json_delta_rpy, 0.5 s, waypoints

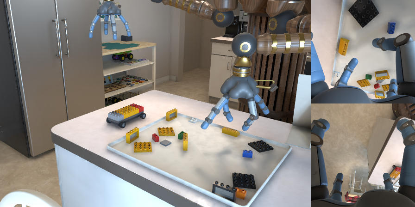R 751 -349 1234, 0 0 -100, 0 100 0, 195, tips 0 -110 179, 109 0 179, 0 109 179, -109 0 179. L 488 504 1006, -3 -1 -100, -8 100 -1, 59, tips 0 44 177, 143 0 160, 0 -34 173, -144 0 160. Base. Camera 1128 1309 1439, -35 -87 -35, -93 37 1

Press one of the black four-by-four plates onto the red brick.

{"right": {"position": {"x": -0.2, "y": 0.0, "z": 0.0}, "ring": {"ring_x": 0.1, "ring_y": 0.0, "ring_z": 0.0}}, "left": {"position": {"x": -71.1, "y": 60.4, "z": -11.6}, "rotation": {"roll": 0.4, "pitch": -1.4, "yaw": -4.4}, "grip": 0.35, "thumb": {"thumb_x": 0.0, "thumb_y": 0.7, "thumb_z": 0.4}, "index": {"index_x": 2.9, "index_y": 0.0, "index_z": -2.6}, "middle": {"middle_x": 0.0, "middle_y": -10.0, "middle_z": 3.2}, "ring": {"ring_x": -1.8, "ring_y": 0.0, "ring_z": -2.2}}, "base": {"forward": 0.1, "left": 0.0, "turn_left": 0.0}}
